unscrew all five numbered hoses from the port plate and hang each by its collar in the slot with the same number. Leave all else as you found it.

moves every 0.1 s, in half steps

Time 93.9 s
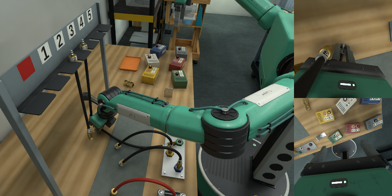C541 R543589500501600500535500594110e612548561 L456661388464591520552502585019e549588323

L545400492517490532500e560472426
L546398494515490533500
L542404496515490533500
L540404497515492533500
L540402495515492533500
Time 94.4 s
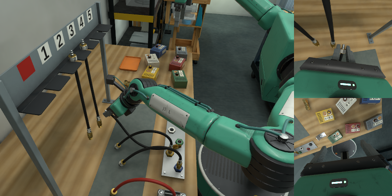C541 R544588500500600500535500594110e612548561 L467635386436571528543504590019e566585304

L541402494515490533500
L542402496515490533500
L540402497515490533500
L537400498513490533500
L535396499513490533500
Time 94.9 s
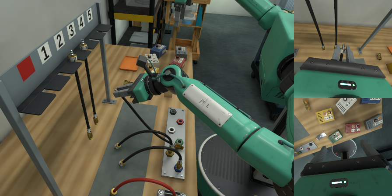C541 R544588499500600500535500594110e612549561 L478608385415544529534503594019e580587294

L529392504513488533500
L522390510512488534500
L509388520511488533500e480480514
L499388527508488532500
L492392539507488530500
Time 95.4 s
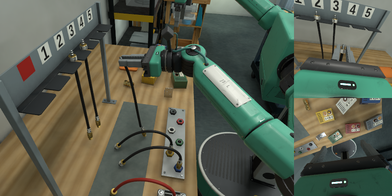C541 R544588499500600500535500594110e612548561 L481578388403513522523501597019e578584295

L487406548506488528500
L483432563504492522500
L482460575503496516500e432470563
L481482582502498510500e434474566
L481490577502500508500e442480565
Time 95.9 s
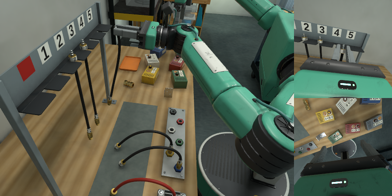C541 R543588499500600500535500594110e612548561 L476563406401494516516500599019e560577310

L490496549
hold
hold
hold
hold
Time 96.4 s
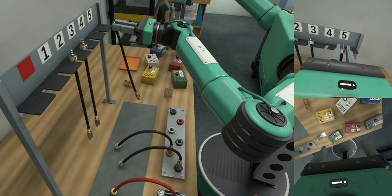C541 R544588499500600500535500594110e612548561 L474563412402493516516500599019e556576315

hold
hold
L501498502
L484496503
L466496507
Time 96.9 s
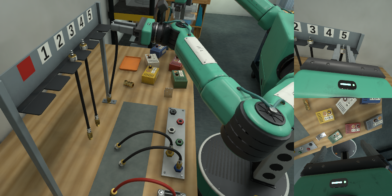C541 R544588499500600500535500594110e612549561 L472563412402493516516500599019e556576316

L459498511500498500500
L458498509
L460496508
L463496506
L478504506e491494513
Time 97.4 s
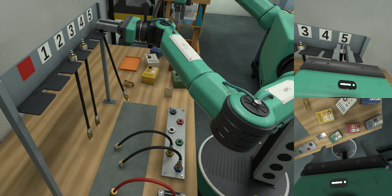C541 R544588499500600500535500594110e612549561 L460563414401493515515500599019e551576321

L493512503e494500507
L500508500
L502504499500500500522
hold
hold
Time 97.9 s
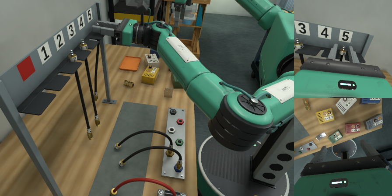C541 R544588499500600500535500594110e612548561 L458565415401493515516500599041e551576322

hold
hold
hold
L548492495
L593490486499500498500e528496465
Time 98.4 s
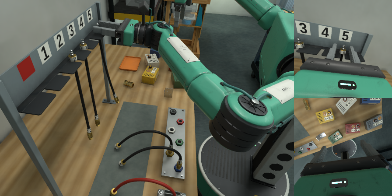C541 R543588499500600500535500594110e612548561 L459565414401493515515500599041e552576320

L602504472495502489500
L588526466493504479500
L565544463489506472500
L548552462487508467500
L541554461486508465500
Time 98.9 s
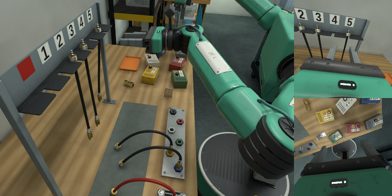C541 R544588499500600500535500594110e612549561 L483573405403514520520504598041e564578306

L540554462486506465500
L540552462486506465500
L540552462486508465500
L540550462487508467500
L539548460487508467500
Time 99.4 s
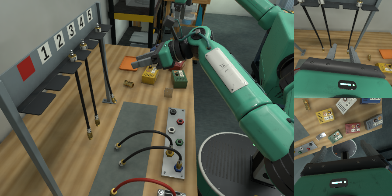C541 R544588499500600500535500594110e612549561 L493588394414547522529509595041e575581298

L540548462486508465500
L541548461486506465500
L541550461486506465500
L541550461486506465500
L543548460487506467500
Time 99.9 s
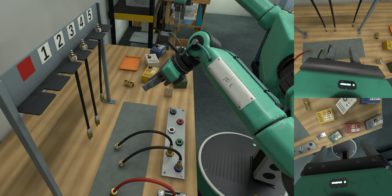C541 R544588499500600500535500594110e612549561 L504602382436575519539510592041e582585293

L543546460487508467500
L544548457486508465500
L544548457486506465500
L544550457486506465500
L542552458487506467500
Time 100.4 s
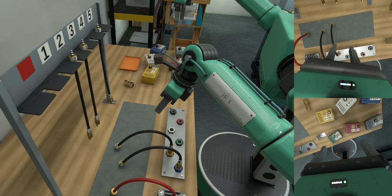C541 R544588499500600500535500594110e612549561 L514615371462592513547507588041e587588290

L541558461487506467500
L542562463486508465500
L537564465486508465500
L532564470487506468500
L521538484493504481500
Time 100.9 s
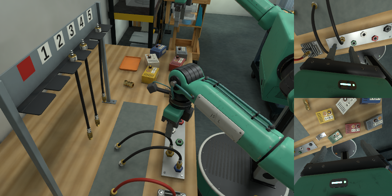C541 R543588499500600500535500594110e612549561 L525634360497600501555501583041e588589290

L509510496497500493500
L504498500
hold
hold
hold
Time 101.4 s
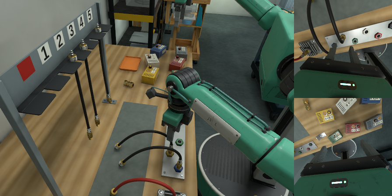C541 R544588499500600500535500594110e612549561 L526636359500600500555500583041e587589290

L500534500501516502500
L500572500501532502500
L502580499500536500500
L501566502500536500492
L501552502500536500500
